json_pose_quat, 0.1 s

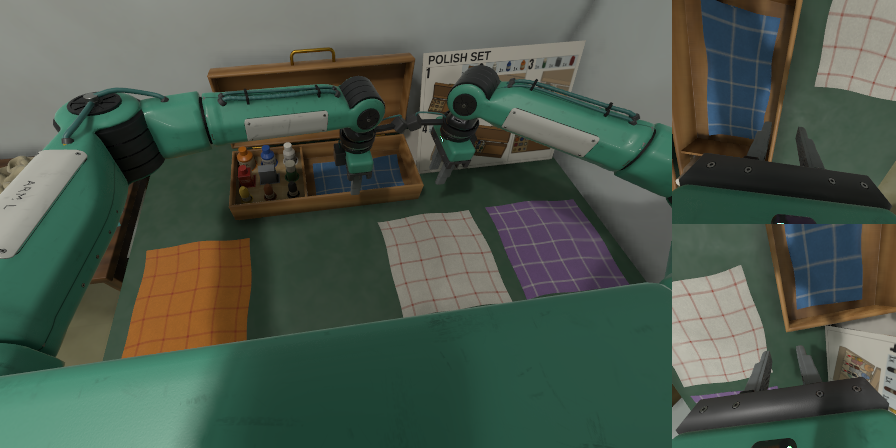R 555 -318 894, 1 0 -100, 100 0 1, 37. L 555 -113 891, 0 0 -100, -100 -1 0, 37. Base. Head -8 58. Camera 124 -12 1414, 52 -7 -85, -14 -99 0
{"right": {"position": [0.555, -0.318, 0.894], "rotation": [0.004, 0.709, 0.706, 0.001], "gripper": 0.037}, "left": {"position": [0.555, -0.113, 0.891], "rotation": [0.003, -0.711, 0.703, 0.000], "gripper": 0.037}, "base": [0.000, 0.000, 0.000], "head": [-0.139, 1.011]}

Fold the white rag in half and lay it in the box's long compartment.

{"right": {"position": [0.517, -0.337, 0.894], "rotation": [0.000, 0.712, 0.703, -0.001], "gripper": 0.041}, "left": {"position": [0.517, -0.130, 0.890], "rotation": [0.001, -0.708, 0.706, 0.004], "gripper": 0.041}, "head": [-0.141, 1.011]}
